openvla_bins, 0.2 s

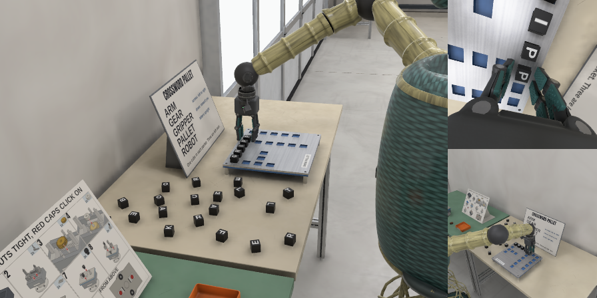R 87 -54 1866, 3 90 43, -95 -10 29, 42. Base. Camera 833, -4 -90 -43

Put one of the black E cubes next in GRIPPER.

127 123 125 128 128 128 96 128 128 128
